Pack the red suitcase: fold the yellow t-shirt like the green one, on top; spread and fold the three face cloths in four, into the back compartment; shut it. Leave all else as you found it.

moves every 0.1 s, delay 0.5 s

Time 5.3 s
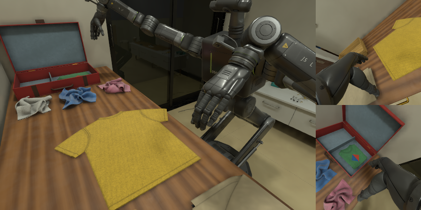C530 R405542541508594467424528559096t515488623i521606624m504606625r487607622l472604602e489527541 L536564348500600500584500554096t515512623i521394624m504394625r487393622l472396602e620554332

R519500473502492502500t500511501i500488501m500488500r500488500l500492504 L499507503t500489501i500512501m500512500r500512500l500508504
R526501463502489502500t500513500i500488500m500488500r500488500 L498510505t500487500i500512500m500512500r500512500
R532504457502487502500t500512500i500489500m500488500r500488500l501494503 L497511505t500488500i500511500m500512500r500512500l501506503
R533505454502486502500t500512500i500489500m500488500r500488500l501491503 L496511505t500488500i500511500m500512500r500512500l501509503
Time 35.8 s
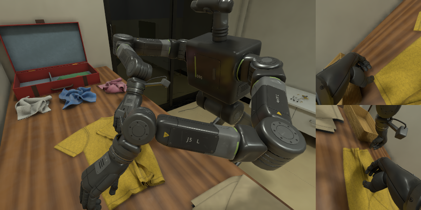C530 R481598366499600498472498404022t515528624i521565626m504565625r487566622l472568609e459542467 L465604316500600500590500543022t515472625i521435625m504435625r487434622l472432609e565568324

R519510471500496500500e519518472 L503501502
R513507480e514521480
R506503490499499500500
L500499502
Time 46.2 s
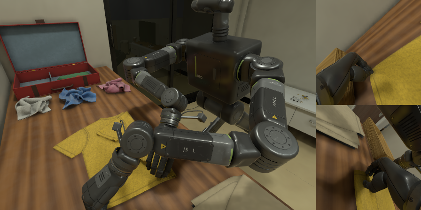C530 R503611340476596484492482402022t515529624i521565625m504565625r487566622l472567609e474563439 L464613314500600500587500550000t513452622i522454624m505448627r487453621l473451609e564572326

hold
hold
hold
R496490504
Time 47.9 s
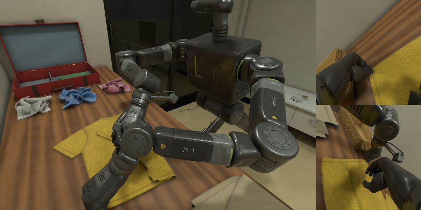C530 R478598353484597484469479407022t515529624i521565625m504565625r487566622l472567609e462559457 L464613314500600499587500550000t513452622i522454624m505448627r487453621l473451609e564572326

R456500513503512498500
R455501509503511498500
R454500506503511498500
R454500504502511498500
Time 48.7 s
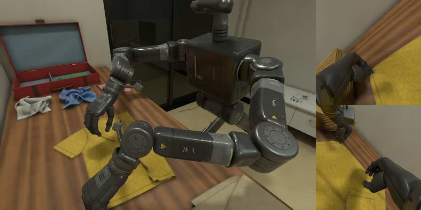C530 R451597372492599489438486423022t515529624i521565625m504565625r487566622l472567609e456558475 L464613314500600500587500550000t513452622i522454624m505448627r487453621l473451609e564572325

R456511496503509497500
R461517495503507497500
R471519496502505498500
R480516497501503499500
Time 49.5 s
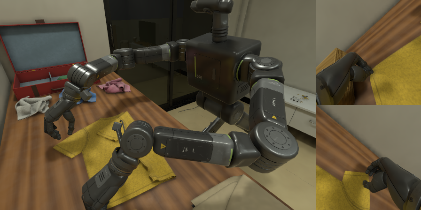C530 R413602372499600499418499443022t515529624i521565625m504565625r487566622l472567609e460557461 L464613314500600499587500550000t513452622i522454624m505448627r487453621l473451609e564572325

R500502501
R500505501
R501508500
R501510500
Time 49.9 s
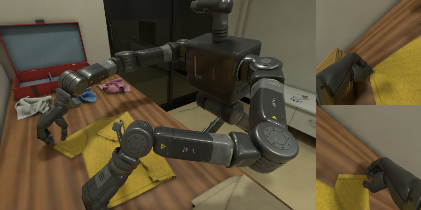C530 R407607371500600500416500446022t515529624i521565625m504565625r487566622l472567609e463558456 L464613314500600500587500550000t513452622i522454624m505448627r487453621l473451609e565572325

R501511500
R500511501
R501509501
R501506501
hold
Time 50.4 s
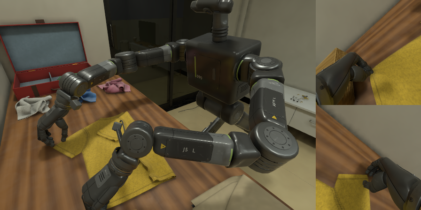C530 R407609370500600500416500446022t515529624i521565625m504565625r487566622l472567609e463559455 L464613314500600500587500550000t513452622i522454624m505448627r487453621l473451609e565572325

Ri500500501
hold
Rt500499501
Rm501501501
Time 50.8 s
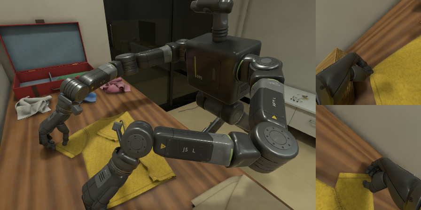C530 R407613370500600500416500446022t515529624i521565625m504565625r487566622l472567609e464562455 L464613314500600500587500550000t513452622i522454624m505448627r487453621l473451609e565572325

R501502501t500504501i500494500m501496501r500495500l500495500
R502503502m500495500
Rt500506500i500494500m500494500r500495500l500495500
R502503503t501507499i500493499m500494499r500495500l501495500
R502503503t501507500i500494500m500495500r500495500l501495500
R502503503t501506500i500494500m500495500r500495500l500495500
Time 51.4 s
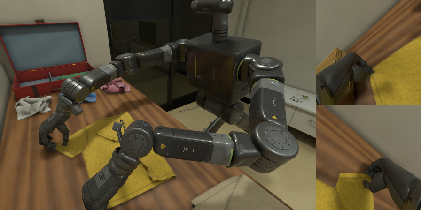C530 R407613370500600500416500446022t515529624i521565626m504565625r487566622l472567609e464562455 L464613314500600500587500550000t513452622i522454624m505448627r487453621l473451609e564572325

R502503503t501506500i500495500m500495500r500495500l500495500
R502503503t501507499i500494499m500495500r500495500l500495500
Rt501507500i500494499m500495500r500495500l500495500
R501503502t500507500i500494499m500495500r500495500l500495500
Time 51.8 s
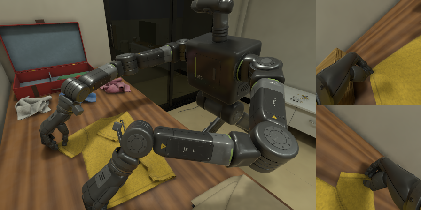C530 R408613370500600500416500446011t514532625i521559626m504559625r487560622l472562609e463562455 L464613314500600500587500550000t513452622i522454624m505448627r487453621l473451609e564572326

Rt500504499i500496499r500494500l500495500
Rt502518493i499490496m500495497
Rt504531485i498483492m501491495
Rt506541478i497478489m501489493
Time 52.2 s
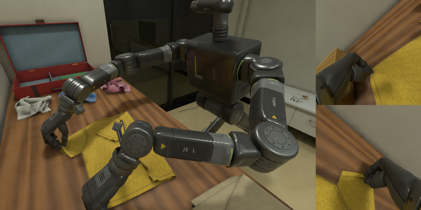C530 R409613371500600500416500445000t515538625i521552626m504553625r487554622l472555609e463562456 L464613314500600500587500550000t513452622i522454624m505448627r487453621l473451609e564572326

Rm501489494
Rt506539479
hold
Rt506532482
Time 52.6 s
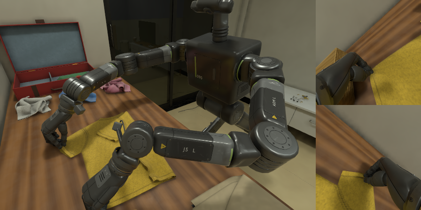C530 R409613371500600500416500446000t514539626i521551626m504550626r487548622l472549609e463562457 L464613314500600500587500550000t513452622i522454624m505448627r487453621l473451609e564572326

hold
hold
hold
hold
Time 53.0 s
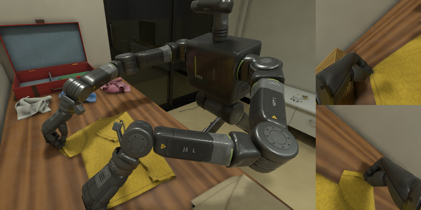C530 R409613371500600500416500446000t514547623i522551626m504547624r487547622l472549609e463562457 L464613314500600500587500550000t513452622i522454624m505448627r487453621l473451609e564572326

R502496502 L501499501
R503491502500500501500 L502496501500500501500
R504483503499500501500 L502492502499500502500
R505477504498500502500 L503489502498500503500
R507474505498500502500 L504488503498500503500
R510476506498500503500 L505488504498500504500e507496497
R511478507498500503500 L505489504498500504500e508496496
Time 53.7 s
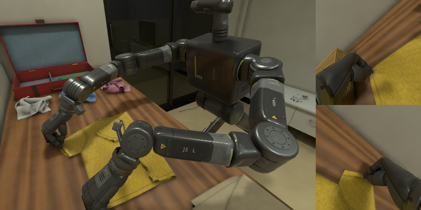C530 R409613371500600500416500446000t513552622i522548625m503548624r487547622l472549609e463562457 L464613314500600500587500550000t513451622i522454624m505448627r487453621l473451609e564572325

R512479508 L505489504498500504500
R514481509499500502500t502498501i499499499m501500500r500504500l500504500 L507491504498500504500
R514481509499500502500 L507492505497500504500
R513486508499500502500t502500500i499498499 L507494505498500504500
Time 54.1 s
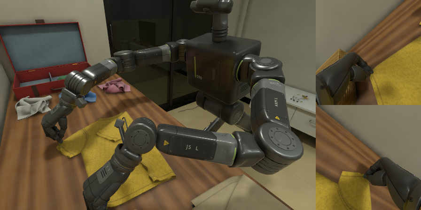C530 R410606372497600498416497446000t513552621i522548625m503548624r487547622l472549609e460559461 L465610315497600498587504550000t513451622i522454624m505448627r487453621l473451609e567572324

R509490507499500501500t502506497i499494498m500498499e498501507 L505496504499500503500
R505495504t501503498i500495499m500499500
R502498502t500497500i500498500m500501501 L501498501
Rt500494500i500501500
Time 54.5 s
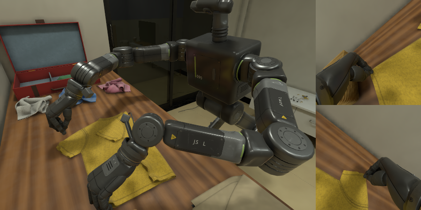C530 R415598374494600496416493446000t513551622i522548625m503548625r487547622l472549609e458555467 L467606316491599495586510550000t513451622i522454624m505448627r487453621l473451609e571571323

Rt499493501i500502500m500502501
Rt499494500m499502501 L500499501499500500500
Rt499497500i501502501
L500499501
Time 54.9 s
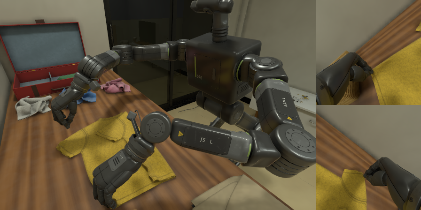C530 R418593377491599495416490446000t514550622i523550626m503549625r487550622l472553609e457554471 L468605317487599493586515549000t513451622i522454624m505448627r487453621l473451609e574571322

Rt499497500
Rt498497500i502502500m499503501
R499501500t498493501i501505501m499506502r500503500l500503500
R497503498501500499500t498484502i502513503m498514503r500511501l499508501
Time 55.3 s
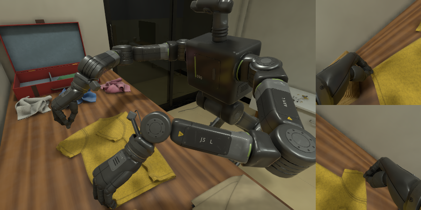C530 R418594377492600495416490446000t513547621i523549625m503548625r487550622l472553609e457554471 L468605317487599493586515549000t513451622i522454624m505448627r487453621l473451609e574571322

R494507496501500498500t498475502i500520502m499517502r500515500l500516500
R492509495502500497500t500479501i499514500m499514500r500517500
R491512495502500496500t501487501i498512499m500511500r500512500
R492512495502500496500t501496501i499505499m500508500r500505500l501507500
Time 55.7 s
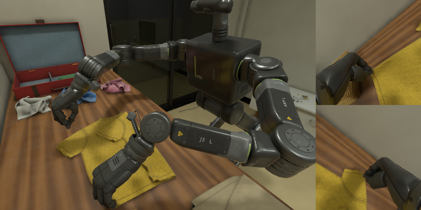C530 R418594377492600495416490446000t514547620i524550626m503548624r487550622l472553609e457554471 L468605317487599492586515549000t513451622i522454624m505448627r487453621l473451609e574571322

R493514496502500497500t501500501i499503499m500504500r500502500
R495514498502500498500t501501501i499500499
R497515499501500498500t501501501m502500500
R498515500t501501501i499499500m502500500
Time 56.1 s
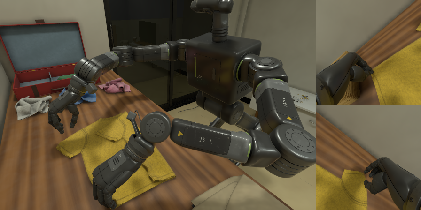C530 R416596375494600496416493446025t512526622i525567628m501565627r487565622l472566610e458555468 L468605317487599492586515549000t513451622i522454624m505448627r487453621l473451609e574571322

R499516500m502499499
R499515500i499499500
R500513500t501501500i499499499m501499499
R500510501
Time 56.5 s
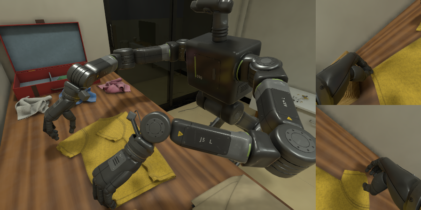C530 R414601373499600499416498446035t513522623i523572626m501572627r487570622l473572610e460557462 L468605317487599492586515549000t513451622i522454624m505448627r487453621l473451609e574571322

R500507502
R500506502t501500500
R501505501
R501505501
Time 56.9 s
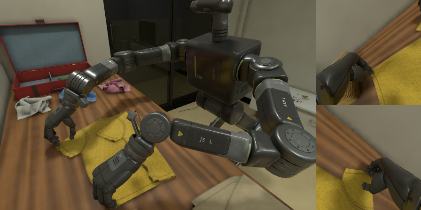C530 R413609372500600500416500446033t514523624i522571626m503571626r487571622l473573610e461560461 L468605317487599492586515549000t513451622i522454624m505448627r487453621l473451609e574571322

R501503501
hold
hold
R502503502t500503500i500498500m500496500r500495500l500497500
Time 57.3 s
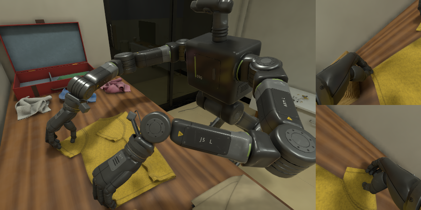C530 R413612372500600500416500446032t514523624i521570625m504570625r487571622l473573610e461562461 L468605317487599492586515549000t513451622i522454624m505448627r487453621l473451609e574571322

R503503503t500504500i500497500m500495500r500494500l500496500
R503503503i500496500r500494500
R503503503t501504500m500495500r500494500l500495500
R503503503t501504500i500496500m500495500r500494500l500495500
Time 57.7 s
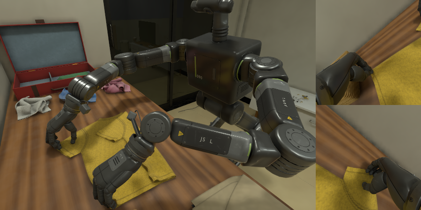C530 R412613372500600499416500446032t515523624i521570625m504570625r487571622l473573610e461562461 L468605317487599492586515549000t513451622i522454624m505448627r487453621l473451609e574571322

R503503504r500494500l500495500
R503503503t501504500i500497500m500495500r500494499l500494500
R504503503t500504500i500497500m500496500r500494499l500494500
R504503503t500504500i500497500m500496500r500494500l500494500
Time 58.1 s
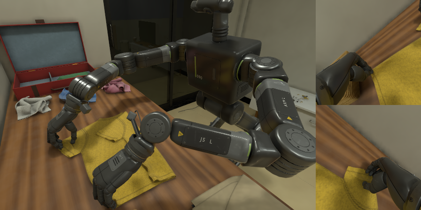C530 R413613373500600499416499446025t514526624i521567625m504566625r487565622l473569610e461562461 L468605317487599492586515549000t513451622i522454624m505448627r487453621l473451609e574571322

R503503503t500504500i500497500m500496500r500495500l500494500
R502503503t501504500i500497500m500496500r500495500l500494500
Rt501504500i500497500m500496500r501494500l500494500
Rt501505500i500497500m500496500l500494499
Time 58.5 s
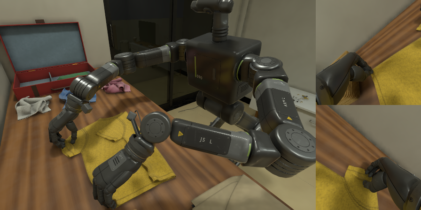C530 R414613373500600499416500446017t515529624i521563625m504560625r487557622l472562610e460562462 L468605317487599492586515549000t513451622i522454624m505448627r487453621l473451609e574571322

Rt500505500i500496500m500496500l500495499
Rt500505500m500496500
Rt500506500i500496500m500495500
Rt500506500i500496500m500495500
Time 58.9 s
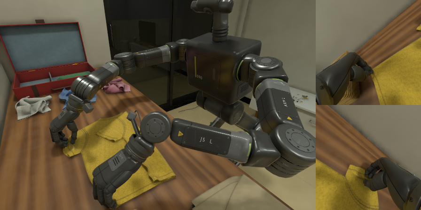C530 R415613373500600499416500446009t514533624i521559625m504555625r487551622l472555610e460562463 L468605317487599492586515549000t513451622i522454624m505448627r487453621l473451609e574571322

Rt501507500i500496500
Rt501502499i500495500
Ri500495499m500499499
R501501502i500494499
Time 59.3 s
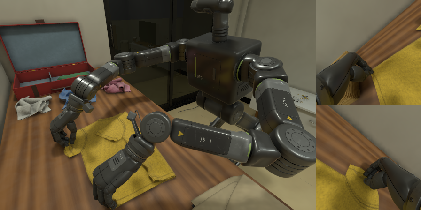C530 R415613374500600499416500446002t515536625i521556625m504552625r488547622l472550609e460562463 L468605317487599492586515549000t513451622i522454624m505448627r487453621l473451609e574571322

R502495503500500501500t501514496i499495498m500496498
R503487504499500502500t503527490i498489495m501493497
R505479504498500503500t505539481i498483491m501489494
R507475505498500503500t505540479i498480490
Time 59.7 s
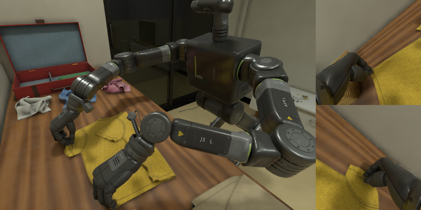C530 R415613373500600499416500446000t515537626i521553626m504549626r488547622l472549609e460562463 L468605317487599492586515549000t513451622i522454624m505448627r487453621l473451609e574571322

R509474506498500503500
R511477508498500503500m498487493
R512478509498500503500
R512482508498500502500
